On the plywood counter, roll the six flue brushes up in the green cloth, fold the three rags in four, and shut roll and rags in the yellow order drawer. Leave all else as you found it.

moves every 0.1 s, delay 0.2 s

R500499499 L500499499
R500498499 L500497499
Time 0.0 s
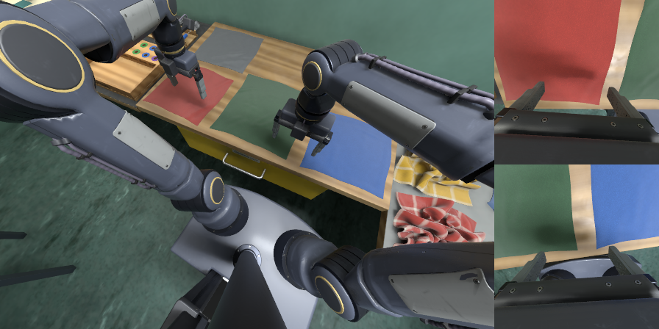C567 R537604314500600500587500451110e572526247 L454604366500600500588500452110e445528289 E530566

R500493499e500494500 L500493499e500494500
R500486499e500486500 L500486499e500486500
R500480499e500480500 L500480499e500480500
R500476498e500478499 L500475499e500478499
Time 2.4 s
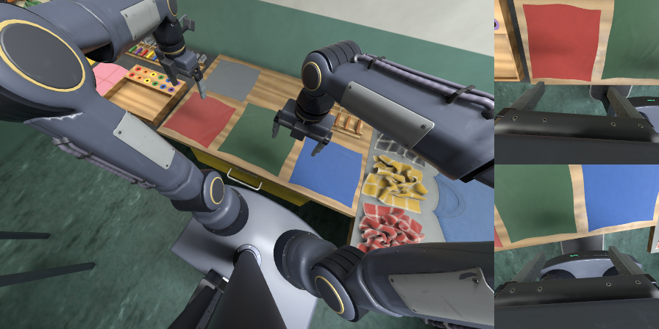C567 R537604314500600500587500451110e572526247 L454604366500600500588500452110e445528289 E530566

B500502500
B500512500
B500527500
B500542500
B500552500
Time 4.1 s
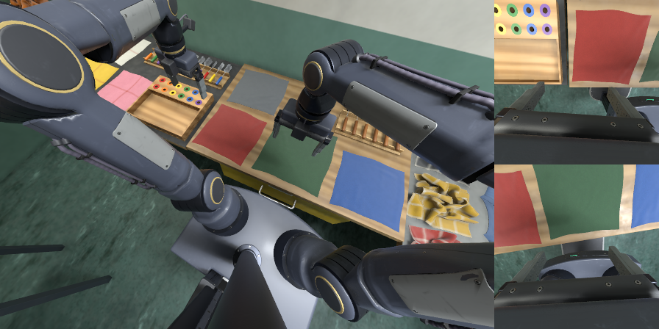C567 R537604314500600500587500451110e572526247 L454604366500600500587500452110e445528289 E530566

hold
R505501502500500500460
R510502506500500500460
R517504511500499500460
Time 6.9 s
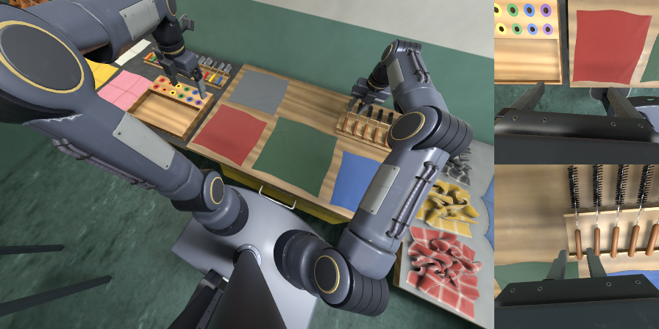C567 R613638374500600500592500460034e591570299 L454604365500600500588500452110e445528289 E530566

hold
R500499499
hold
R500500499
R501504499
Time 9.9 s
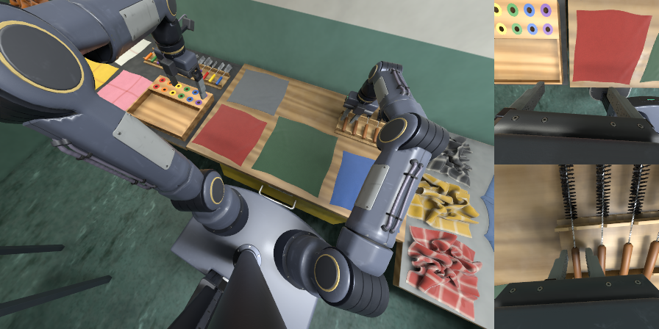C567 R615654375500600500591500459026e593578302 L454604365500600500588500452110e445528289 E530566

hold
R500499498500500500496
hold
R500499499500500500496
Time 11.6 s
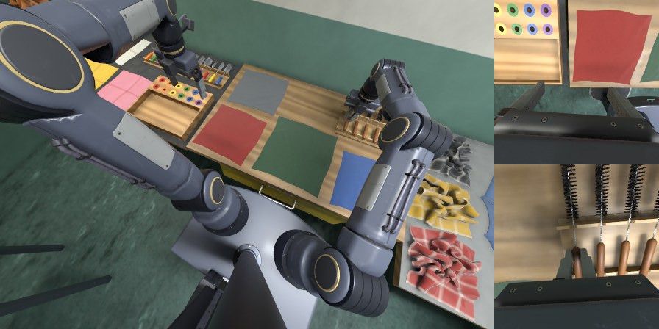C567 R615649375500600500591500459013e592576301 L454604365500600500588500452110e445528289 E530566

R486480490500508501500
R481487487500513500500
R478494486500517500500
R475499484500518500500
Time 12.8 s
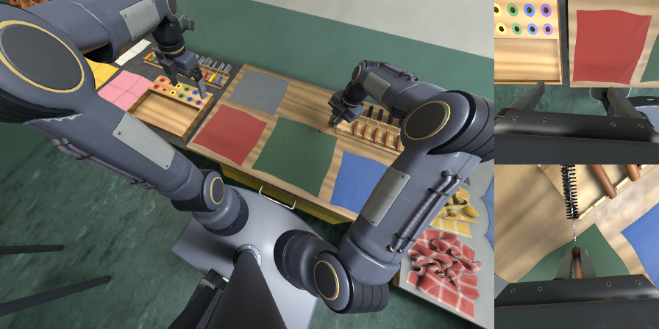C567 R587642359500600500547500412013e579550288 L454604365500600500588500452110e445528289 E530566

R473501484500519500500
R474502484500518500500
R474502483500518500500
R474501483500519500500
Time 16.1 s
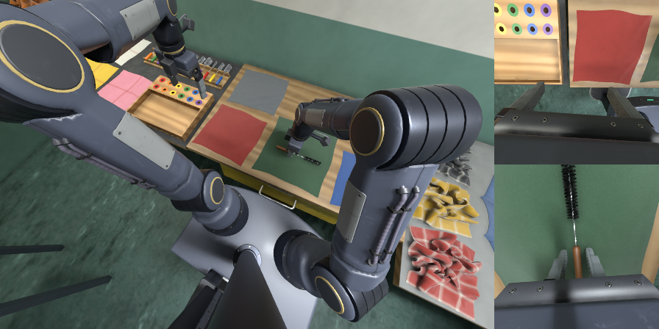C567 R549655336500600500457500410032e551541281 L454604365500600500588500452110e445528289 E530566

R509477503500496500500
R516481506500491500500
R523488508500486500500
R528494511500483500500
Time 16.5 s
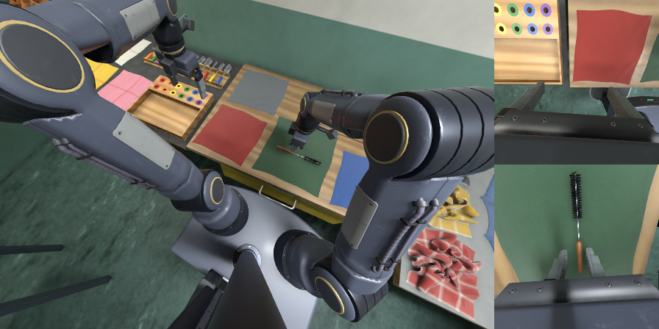C567 R553646338500600500463500407032e555538277 L454604365500600500588500452110e445528289 E530566

R530497512500482500500
R531498512500481500500
R531498512501481500500
R531498513501482500500
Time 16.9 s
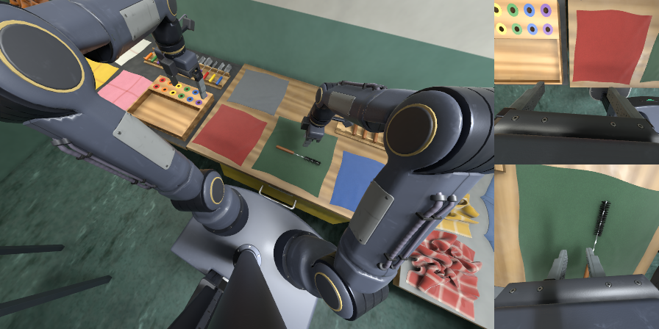C567 R565645343500600499488499401032e563540280 L454604365500600500588500452110e445528289 E530566

R531498513500482500500
R530498512500482500500
R532498513500481500500
R531498513501481500500
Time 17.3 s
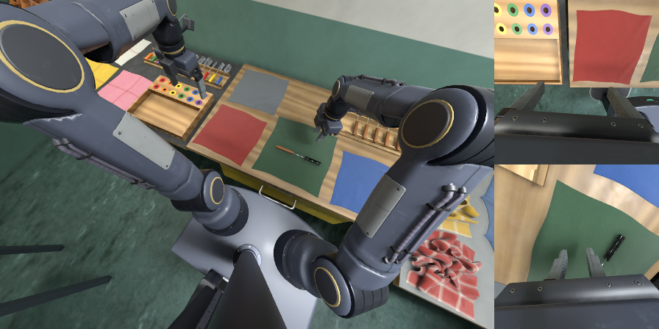C567 R578644349500600500514500401032e572543283 L454604365500600500588500452110e445528289 E530566

R531498513501482500500
R530498512500482500500
R531498512500482500500
R532498513500481500500
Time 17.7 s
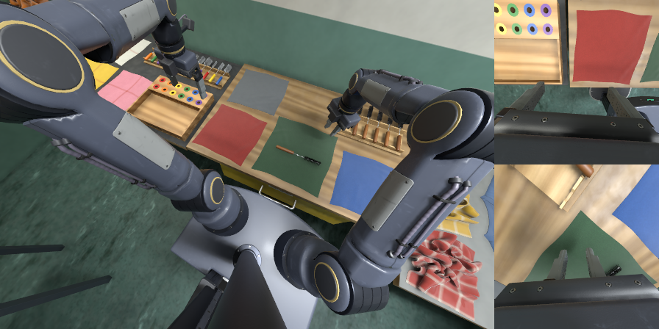C567 R590643355500600500540500408032e580548286 L454604365500600500588500452110e445528289 E530566

R531498513501481500500
R530498512501482499500
R531497512500482499500
R531497513500481500500
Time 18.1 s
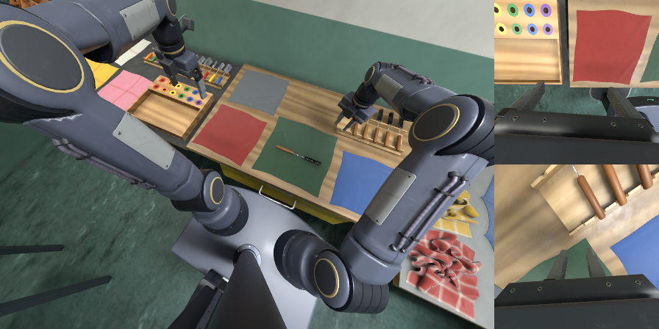C567 R603643361500600500563500423032e587555290 L454604365500600500588500452110e445528289 E530566

R531498513500481500500
R530499512500482500500
R527500511501482500500
R525504510501482500500
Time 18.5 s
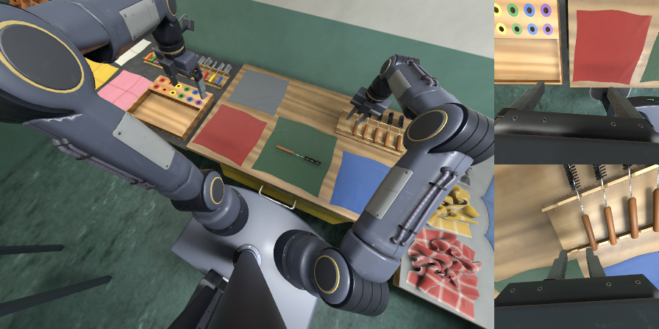C567 R616642367500600499582500442032e593564294 L454604365500600500588500452110e445528289 E530566

R520513507500488500500
R514521505500494500500
R506522502
R502520500
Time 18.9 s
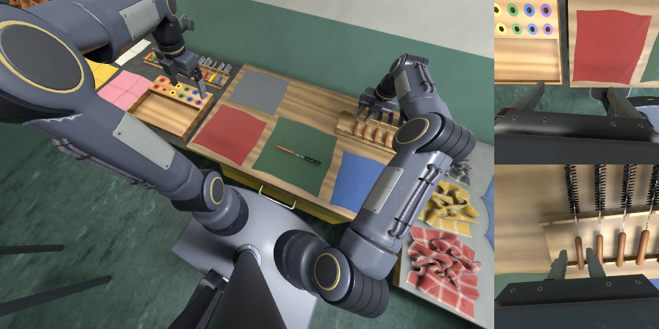C567 R624647371500600500591500458032e597575298 L454604365500600500588500452110e445528289 E530566

R500514499
R500509499
R500504499
hold
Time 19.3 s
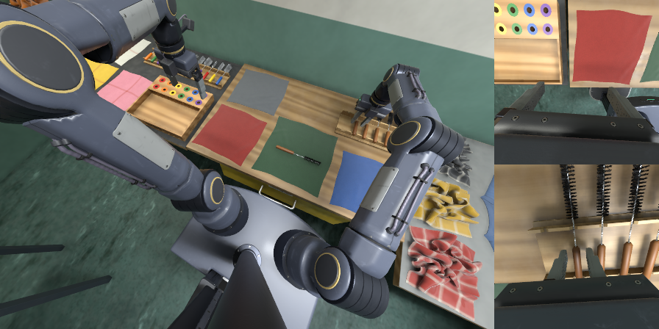C567 R625654371500600500591500459032e598578299 L454604365500600500588500452110e445528289 E530566

hold
hold
R499499499500499500496
hold
hold
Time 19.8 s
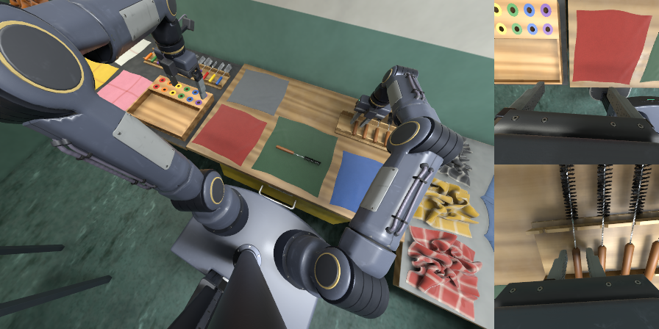C567 R625654371500600500591500459032e598578299 L454604365500600500588500452110e445528289 E530566

hold
R500499499500501500496
hold
R500499499500500500496
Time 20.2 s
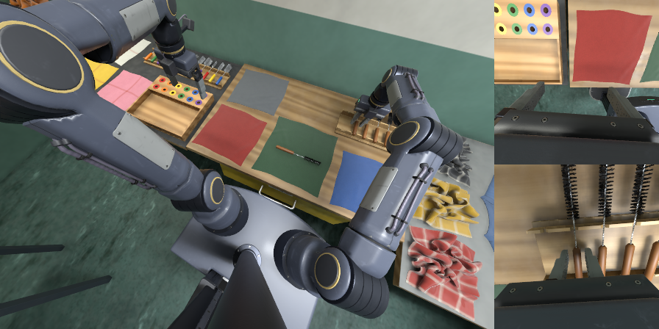C567 R625654371500600500591500459024e598578299 L454604365500600500588500452110e445528289 E530566

hold
R500499498500500500496
hold
R500499499501500500496
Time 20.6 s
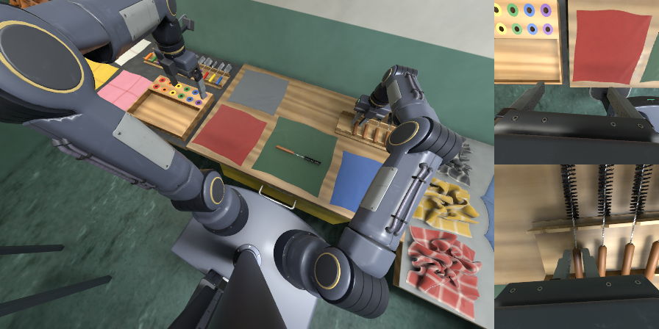C567 R625654371500600500591500459016e598578299 L454604365500600500588500452110e445528289 E530566

hold
R500500499500500500497
hold
R500500499500500500497
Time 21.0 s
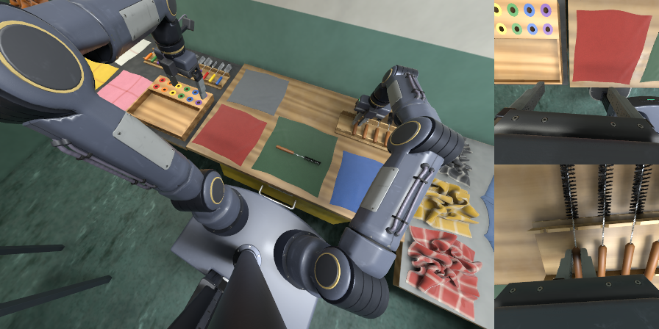C567 R625654371500600500591500459013e598578299 L454604365500600500588500452110e445528289 E530566

R500500499500500500497
R500500499500500500497
R500500498500500500497
R500500498500500500497
R500500499500500500497
R500500499500500500497
R500500499500500500497
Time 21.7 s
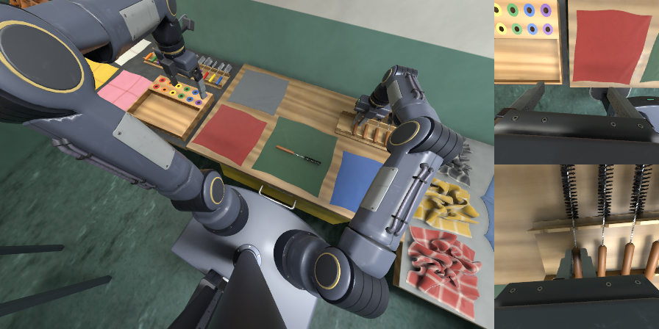C567 R625654371500600500591500459013e598578299 L454604365500600500588500452110e445528289 E530566

R500497499500500500497
R500491498500500500497
R500483498501500500497
R499476497501500500497
R494475495500498500497
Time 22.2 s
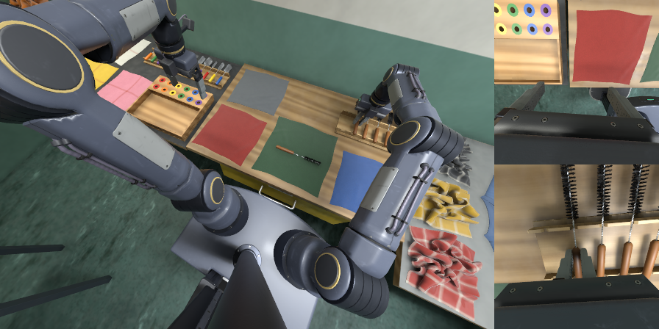C567 R625651371500600500591500459013e598576298 L454604365500600500588500452110e445528289 E530566

R489476492499495500497
R484482489499490500497
R480490487500485500497
R478496486500483500506
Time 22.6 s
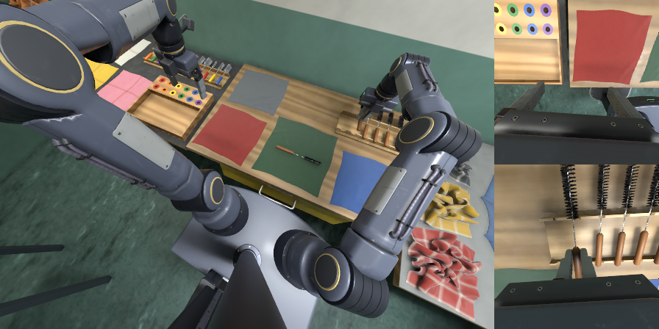C567 R621642368500600499594500466013e596568295 L454604365500600500588500452110e445528289 E530566

R475499486499482500500
R474501486499481500500
R474501484499481500500
R474501484500482500500
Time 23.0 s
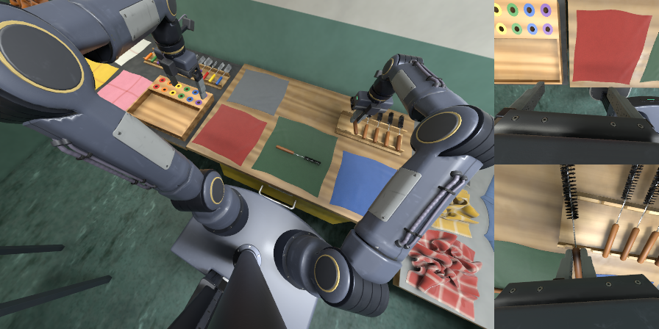C567 R611641363501600499600499491013e594559290 L454604365500600500588500452110e445528289 E530566

R473500485500482500500
R474501485499482500500
R474501485499482500500
R474501484499481500500
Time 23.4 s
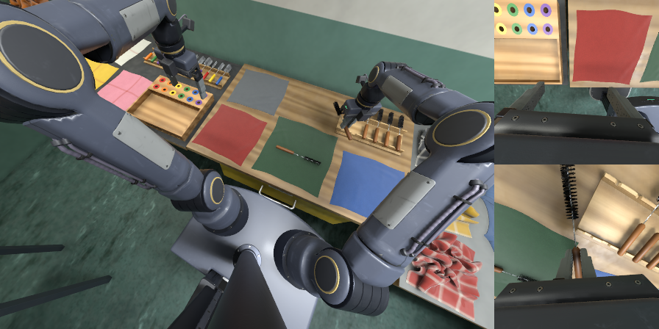C567 R600642357501600499598499518013e592553285 L454604365500600500588500452110e445528289 E530566

R475500485500481500500
R474501485500482500500
R473501485499482500500
R475501485499482500500
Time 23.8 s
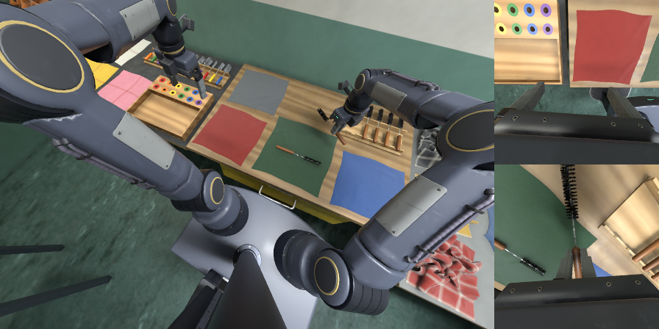C567 R589643350502600498590499544013e590548281 L454604365500600500588500452110e445528289 E530566

R475500485499482500500
R474500484499482500500
R473501485500481500500
R474501485500481500500
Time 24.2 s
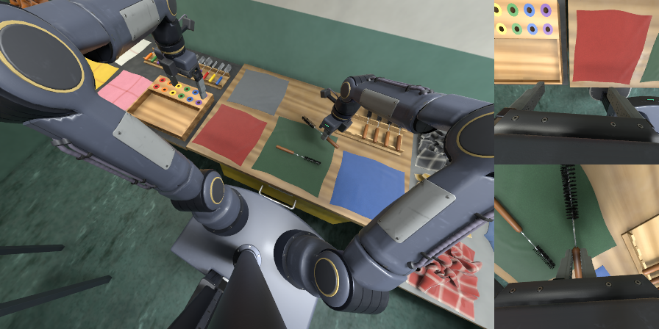C567 R578643344503600497575500566013e588545279 L454604365500600500588500452110e445528289 E530566

R475501485499482500500
R476502486499482500500
R479504488500482500500
R483511489500486501500
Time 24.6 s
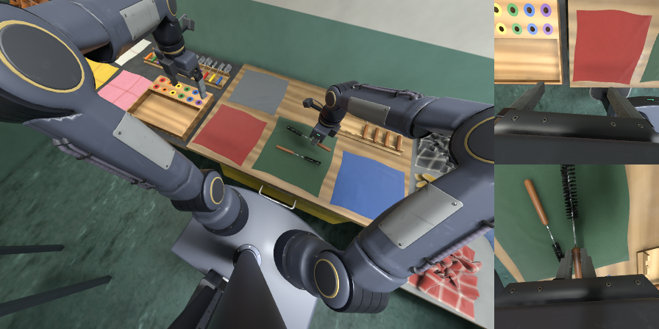C567 R568644338504600498555500584013e586543277 L454604365500600500588500452110e445528289 E530566

R488519492500493501500
R493524495500497500500
R497523497
R499517498500500500500
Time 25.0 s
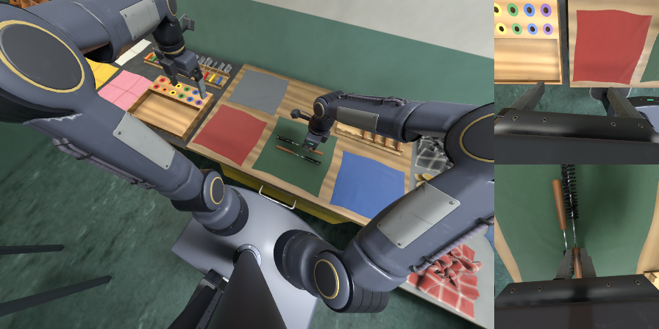C567 R562651335504600498543500590013e585544280 L454604365500600500588500452110e445528289 E530566

R500510499
R501505499
hold
hold
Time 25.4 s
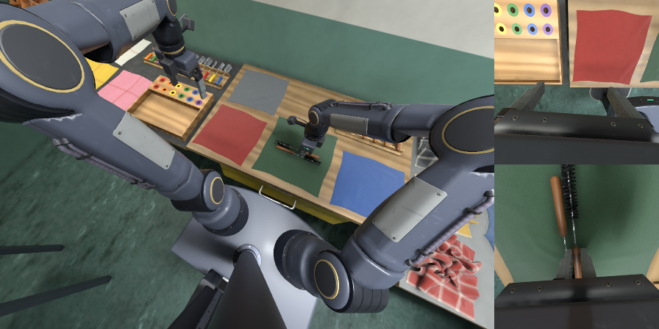C567 R562657335504600498543500590013e584546282 L454604365500600500588500452110e445528289 E530566

hold
R500499499500500500510
R500499499500500500505
hold
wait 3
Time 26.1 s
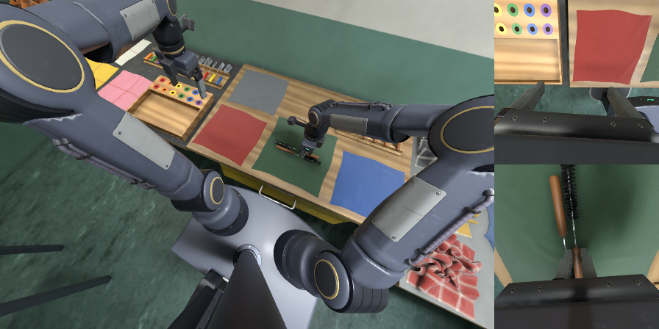C567 R562657335504600498543500590023e584547283 L454604365500600500588500452110e445528289 E530566

hold
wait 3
R500494499
R500487499
R501479499
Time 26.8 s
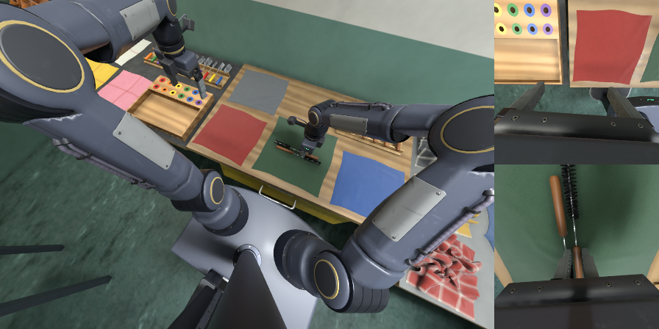C567 R562656335504600498543501590018e584546282 L454604365500600500588500452110e445528289 E530566

R503474500500501500500
R510475503500505500500
R517482506501511500500
R525490509501516500500
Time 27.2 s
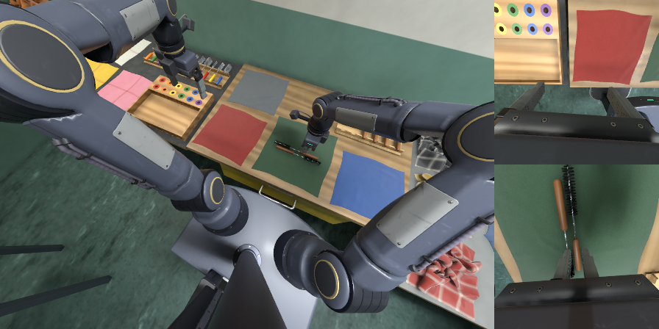C567 R563647336504600498545500589018e585543278 L454604365500600500588500452110e445528289 E530566

R528496510500517500500
R530499511500518500500
R530500511501518500500
R530500512501518500500
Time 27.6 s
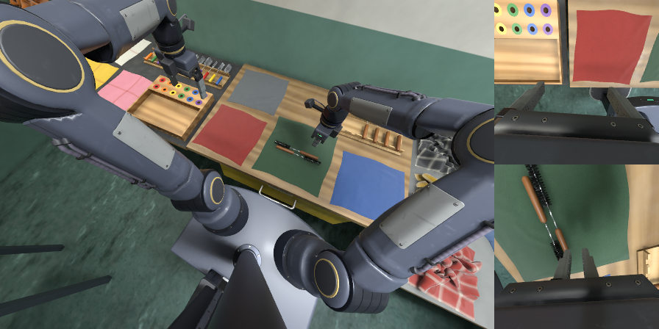C567 R575644341503600497565500576018e588544277 L454604365500600500588500452110e445528289 E530566

R530499512501518500500
R530500511501518500500
R531499511501519500500
R531499512501519500500
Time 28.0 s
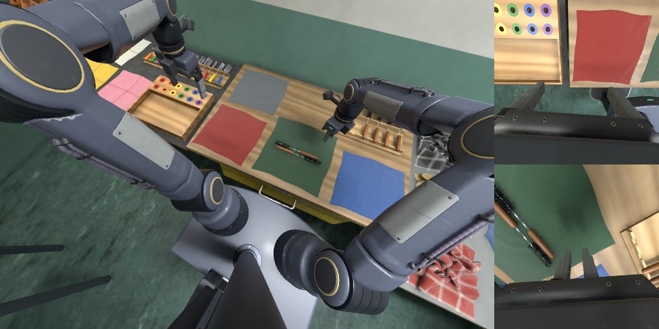C567 R587644346502600498583500556018e591547279 L454604365500600500588500452110e445528289 E530566

R530499512501518500500
R530500511501518500500
R530500511501518500500
R530499511501518500500
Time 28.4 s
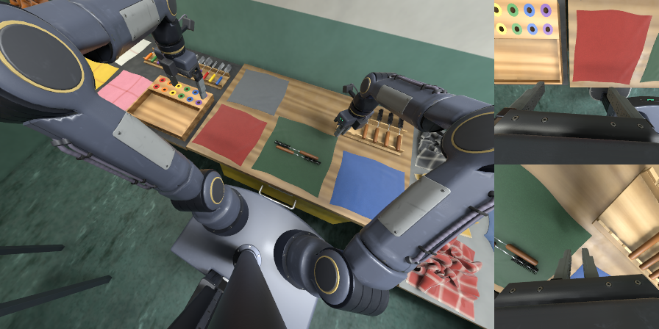C567 R600644352501600498595499532018e593551282 L454604365500600500588500452110e445528289 E530566

R530499512501518500500
R530499512501518500500
R531500512500519500500
R530500511500518500500
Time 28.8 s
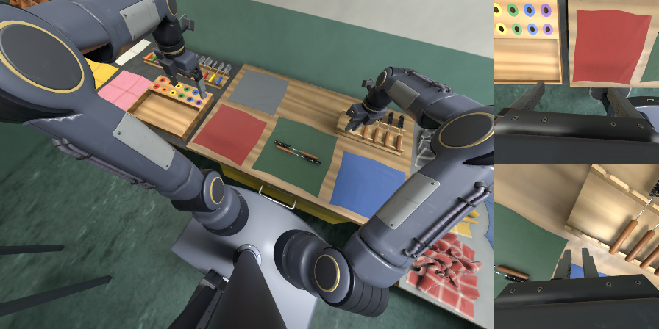C567 R612644357501600499600499505018e596556286 L454604365500600500588500452110e445528289 E530566

R530500511501518500500
R529499511501517500500
R527499511501517500500
R524500509501515500500
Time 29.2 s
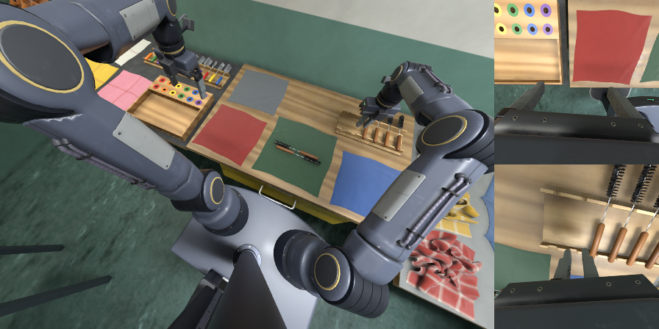C567 R625644362500600499598500479018e599565291 L454604365500600500588500452110e445528289 E530566

R520499507501512500500
R514499505501509500500
R509499503500506500500
R505500501
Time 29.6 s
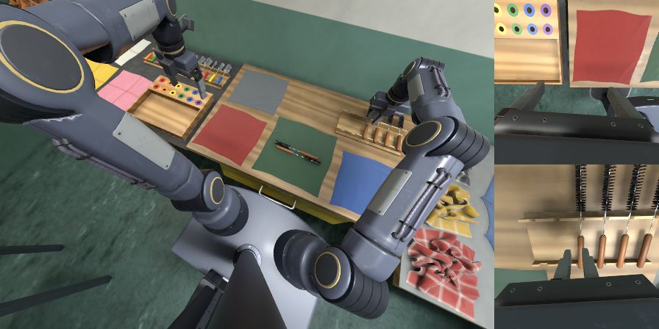C567 R633644366500600500592500461018e601574295 L454604365500600500588500452110e445528289 E530566

hold
hold
hold
R500502499501500499512
R500507499
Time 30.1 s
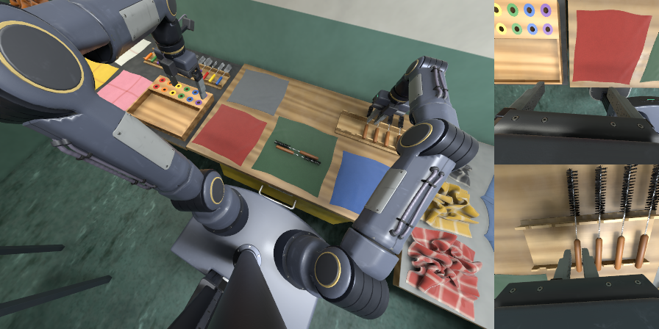C567 R635644367500600500591500459018e601576296 L454604365500600500588500452110e445528289 E530566

R500512499500500500500
R500515499
R500516499
R500513499
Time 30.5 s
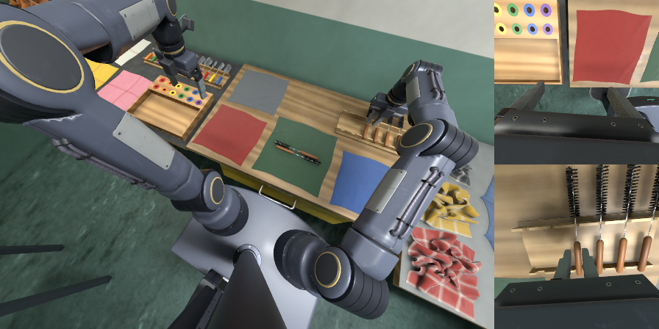C567 R635649367500600500591500459029e602577297 L454604365500600500588500452110e445528289 E530566

R500510499
R499507498
R499504498
hold
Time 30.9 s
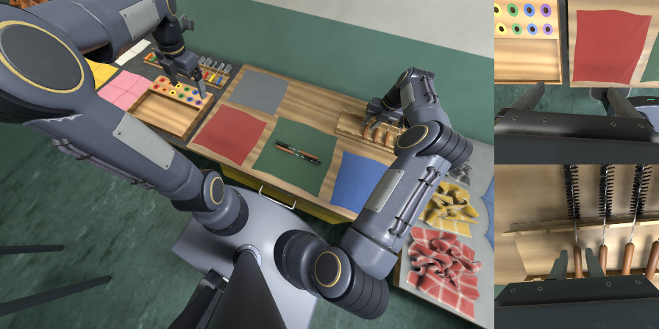C567 R635654367500600500591500459030e602579297 L454604365500600500588500452110e445528289 E530566

hold
R500499499500500500496
hold
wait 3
R500499499500500500496
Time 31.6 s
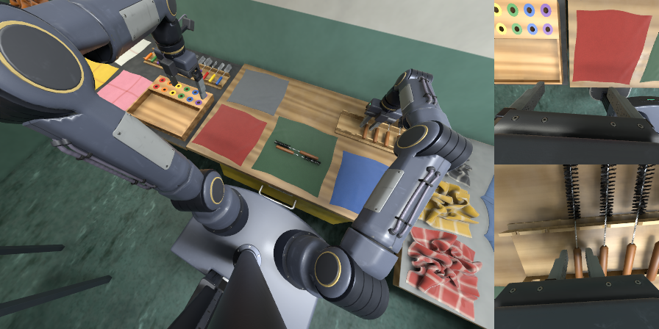C567 R635654367500600500591500459026e602579297 L454604365500600500588500452110e445528289 E530566

hold
R500499499500500500496
hold
R500500499500500500496
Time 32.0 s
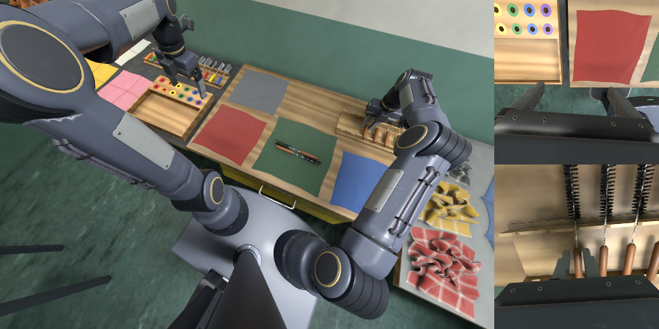C567 R635654367500600500591500459018e602579297 L454604365500600500588500452110e445528289 E530566

hold
R499499499501500500496
hold
R500499499500500500497
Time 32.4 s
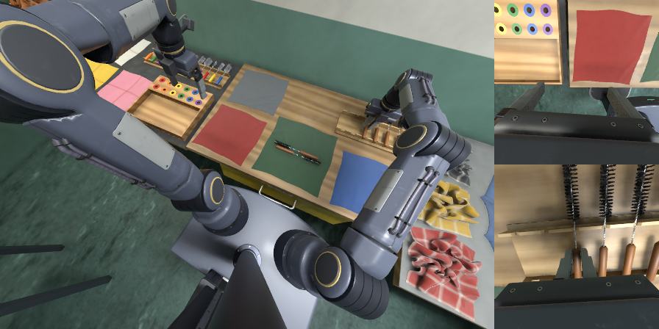C567 R635654367500600500591500459014e602579297 L454604365500600500588500452110e445528289 E530566

R500499499500500500497
R500500499500500500497
R500499499500500500497
R500499499500500500506
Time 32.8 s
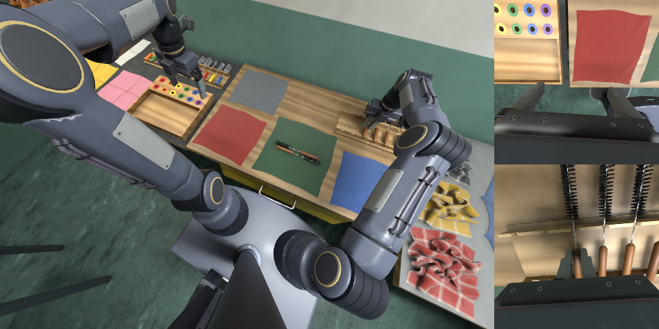C567 R635654367500600500591500459013e602579297 L454604365500600500588500452110e445528289 E530566

hold
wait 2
R499494498
R499487498
R499479497
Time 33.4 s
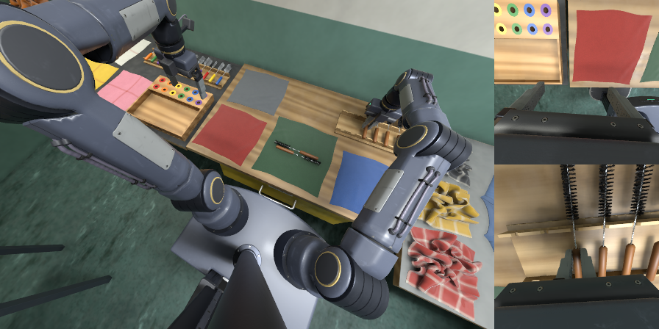C567 R635654367500600500591500459013e602579297 L454604365500600500588500452110e445528289 E530566

R498475496
R492475493500497500500
R484479490500493500500
R477486487499487500500
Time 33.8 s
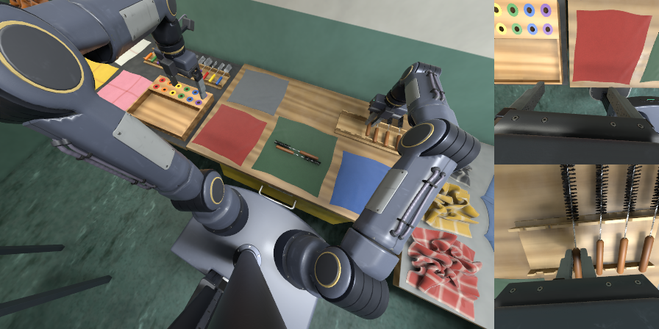C567 R634646366500600500591500459013e601573295 L453604365500600500588500452110e445528289 E530566

R473494486499484500500
R470499485499482500500
R469500483500481500500
R469500483500482500500
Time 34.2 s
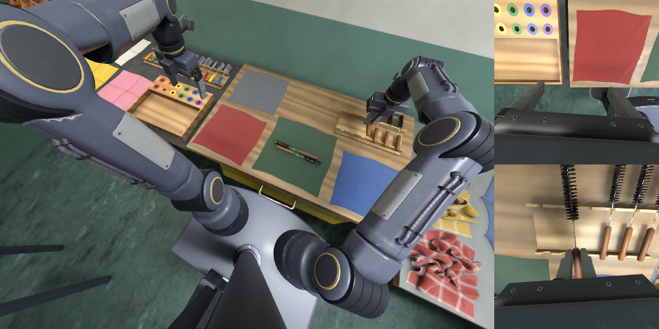C567 R624641361500600499597499478013e598561289 L454604365500600500588500452110e445528289 E530566

R469500483499482500500e497484486
R468501484499482500500e497486488
R469501483499482500500
R469500483499482500500
